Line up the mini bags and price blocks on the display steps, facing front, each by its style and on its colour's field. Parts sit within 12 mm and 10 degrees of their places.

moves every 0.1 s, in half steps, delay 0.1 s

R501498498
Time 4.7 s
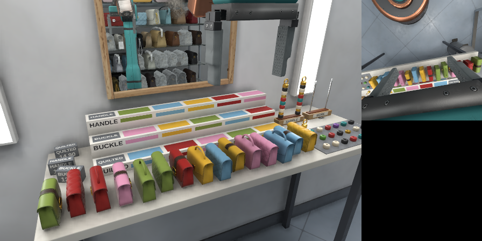C524 R526522342500600500409500459110

B505500500
B518500500
B534500500
B545500500
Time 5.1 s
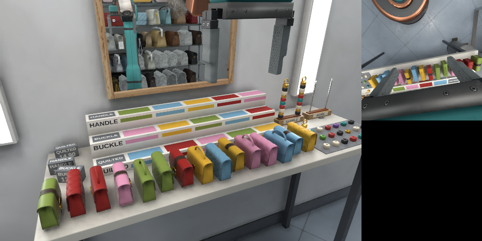C524 R524522346500600500409500459110

B548500501
B543500501
B530500500
B513500500
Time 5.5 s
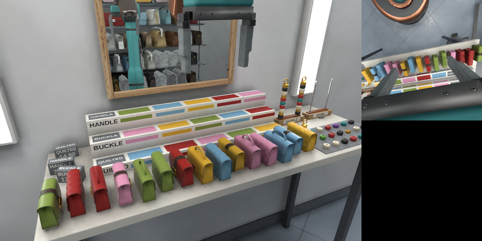C524 R516523365500600500409500459110

hold
hold
hold
hold
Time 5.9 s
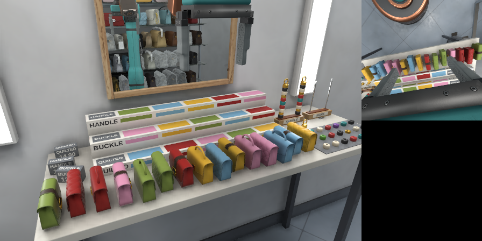C524 R516522365500600500409500459110

hold
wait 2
E500508
E502529
E504561
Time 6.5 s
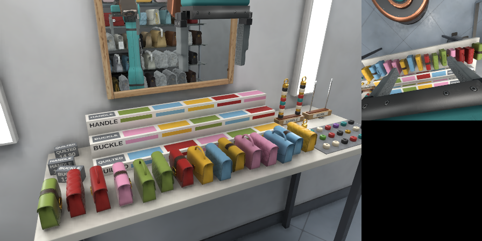C524 R515523366500600500409500459110

E506595
E507622
E508636
E508637
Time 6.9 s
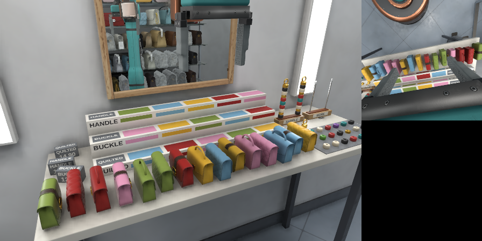C524 R515523366500600500409500459110

E507623
E505596
E503559
hold
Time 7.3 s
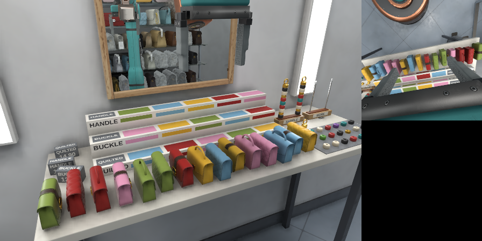C524 R515523366500600500409500459110

hold
hold
hold
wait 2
R492516507500500500460
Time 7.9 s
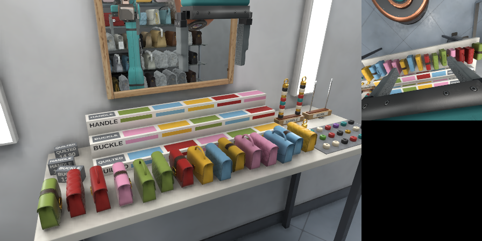C524 R515523366500600500409500459110

R481536518500500500460
R464566530500502500460
R453588540500504500462
R443606549
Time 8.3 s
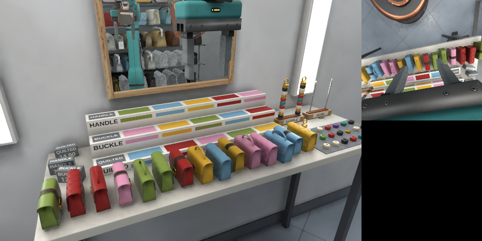C524 R512529369500600500409500459054

R437620558500506500500
R434624561502506501500
R433628560502508501500
R432628559502508501500
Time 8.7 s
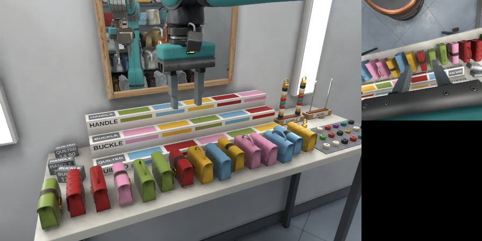C524 R502548378500600500408500462045

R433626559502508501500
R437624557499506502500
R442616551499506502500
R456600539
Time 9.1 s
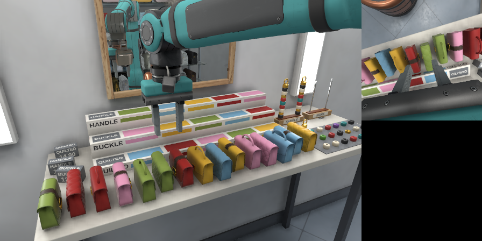C524 R491569388500600500406500466045

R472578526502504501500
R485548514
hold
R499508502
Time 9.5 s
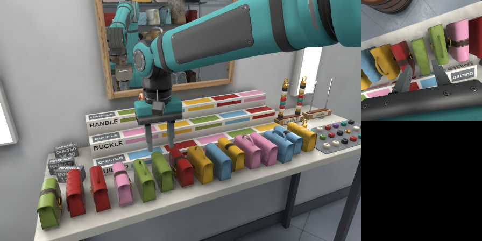C524 R486581392500600500405500468045

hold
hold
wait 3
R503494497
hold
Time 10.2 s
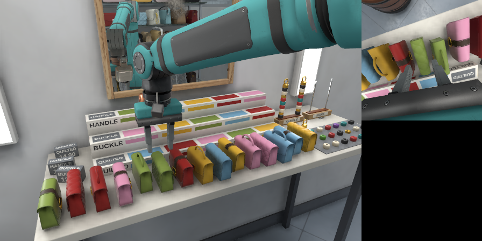C524 R486582392500600500405500468045

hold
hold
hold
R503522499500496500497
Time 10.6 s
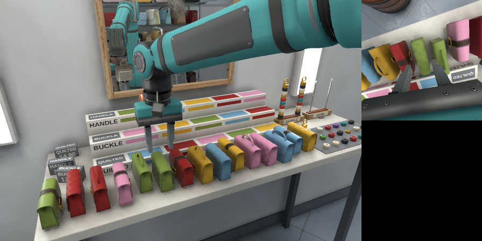C524 R486582392500600500405500468045

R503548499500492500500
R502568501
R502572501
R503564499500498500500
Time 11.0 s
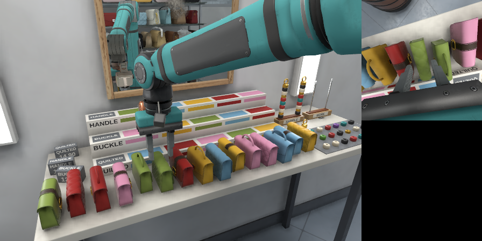C524 R486589392500600500406500465042

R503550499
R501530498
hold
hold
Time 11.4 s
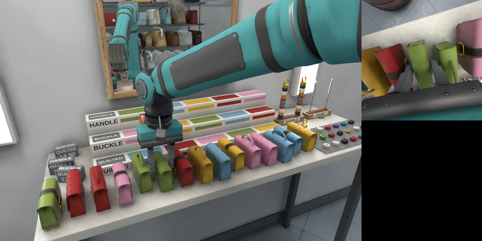C524 R486597392500600500407500464042

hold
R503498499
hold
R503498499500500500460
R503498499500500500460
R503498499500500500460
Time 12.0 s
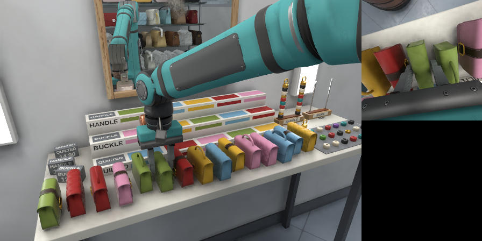C524 R486598392500600500407500464034

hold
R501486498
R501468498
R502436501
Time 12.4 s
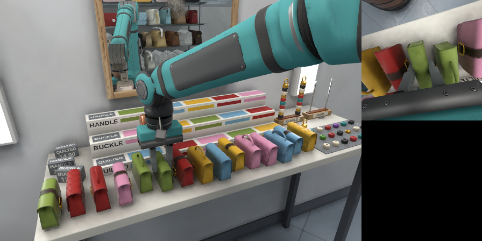C524 R486597392500600500407500464030

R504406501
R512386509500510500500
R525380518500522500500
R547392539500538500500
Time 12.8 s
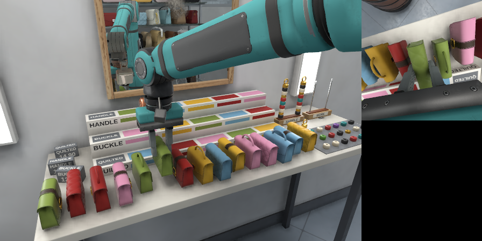C524 R487583393500600500406500467030

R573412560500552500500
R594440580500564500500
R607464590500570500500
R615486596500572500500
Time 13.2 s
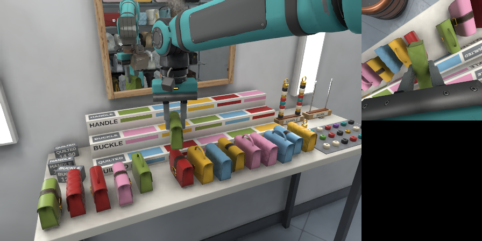C524 R498570403500600500400500495030

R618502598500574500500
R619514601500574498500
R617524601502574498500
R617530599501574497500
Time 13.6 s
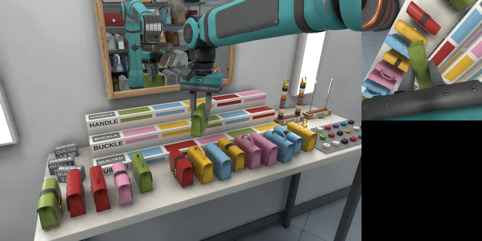C524 R516570419499600499406499535030

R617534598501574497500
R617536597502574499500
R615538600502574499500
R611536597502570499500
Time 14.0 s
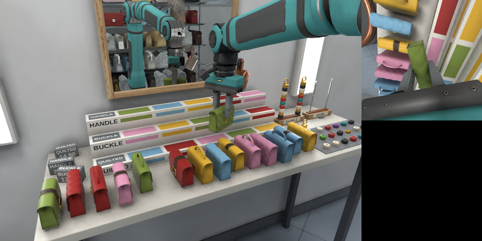C524 R534575435499600500428500570030

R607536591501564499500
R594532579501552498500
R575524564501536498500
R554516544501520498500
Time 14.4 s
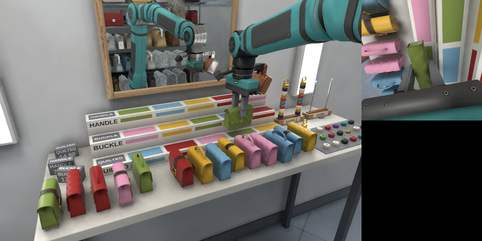C524 R551581449499600500456500590030

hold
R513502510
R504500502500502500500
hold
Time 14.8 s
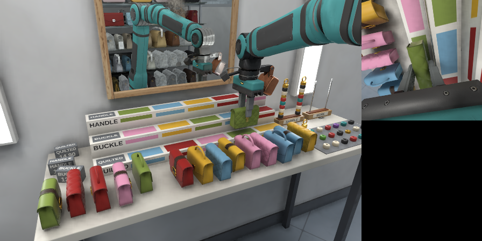C524 R556583454500600500461500592030

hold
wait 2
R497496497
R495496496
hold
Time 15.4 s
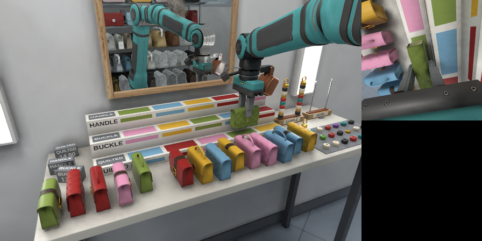C524 R556583454500600500462500592030

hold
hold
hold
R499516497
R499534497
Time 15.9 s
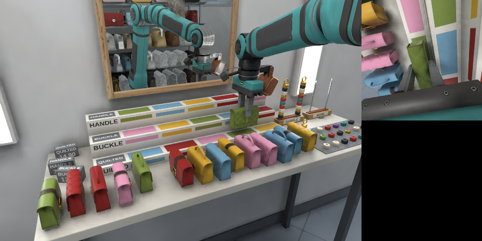C524 R556583453500600500462500592030

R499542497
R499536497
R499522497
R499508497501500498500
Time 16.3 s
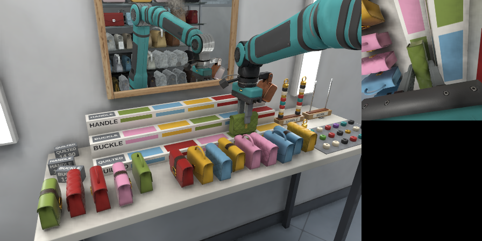C524 R555589453500600500462500592030

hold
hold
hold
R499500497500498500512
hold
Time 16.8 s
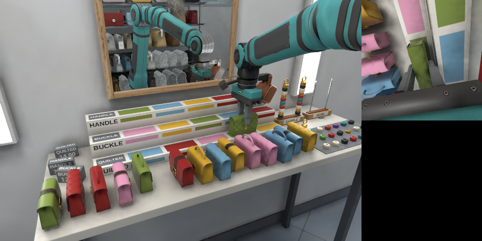C524 R555590453500600500462500592030

hold
hold
R501492498
R501474498
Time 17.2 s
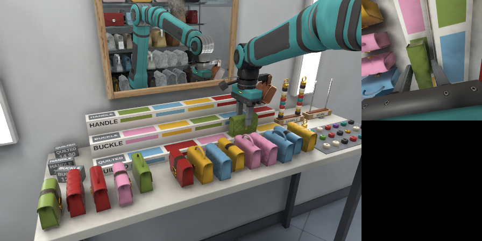C524 R555590453500600500461500592042

R501450498500496500500
R503426497500480500500
R511410496500460500500
R530416492500442500500
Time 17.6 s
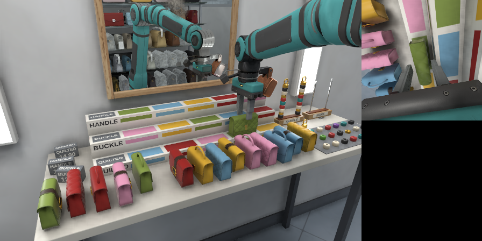C524 R556583453500600500456500590042

R550430486500432500500
R569454482500426500500
R580472480500424500500
R589492478500424500500
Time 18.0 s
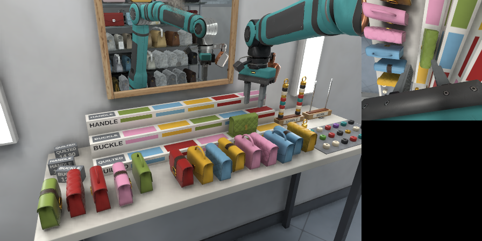C524 R564572452500600500426500567042

R590504478500424500500
R590514477500422500500
R589518477500422500500
R588522477502422499500
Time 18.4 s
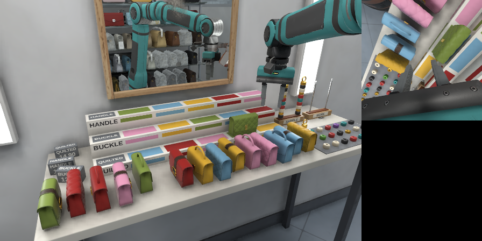C524 R578573448500600500405500531042

R587524477502424499500
R588528477502424500500
R587530478500426500500
R579528481500438498500
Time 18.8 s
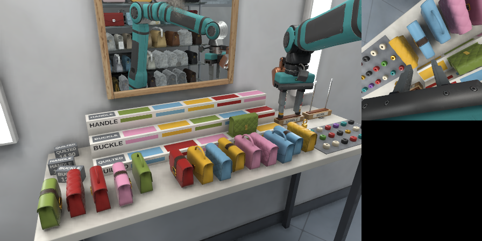C524 R592578445500600500401500488042

R568524483500454498500
R547514487
R524508491500488500500
hold
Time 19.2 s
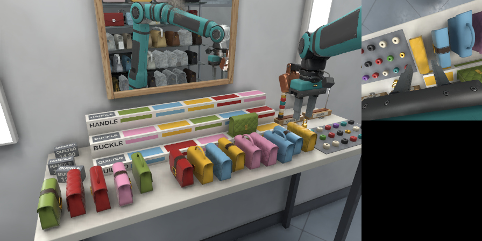C524 R603582443500600500407500464042

hold
hold
R499496497
R499508497500500500510
R498530495501498498500
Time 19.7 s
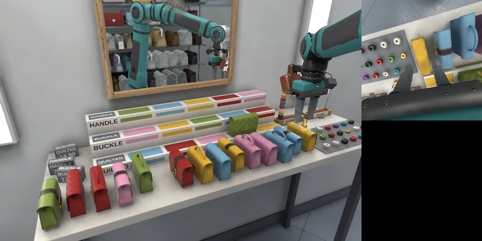C524 R603582443500600500407500464045

R498552493
R498568493
R500568496500498500500
R499556497
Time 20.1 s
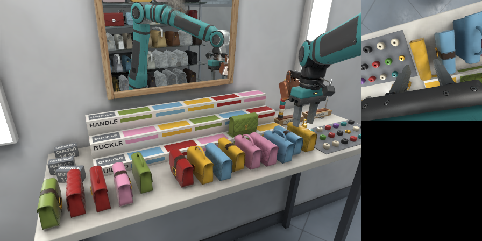C524 R603591442501600500407500463052

R499538497
R499518497
hold
hold
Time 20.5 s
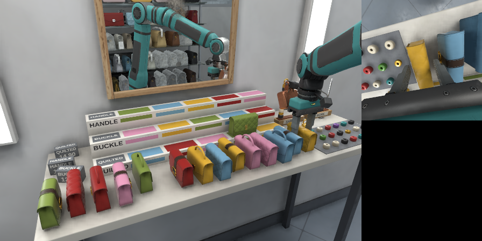C524 R603597442500600500407500462052

hold
hold
R499498497500500500460
R499498497500500500460
R499498497500500500460
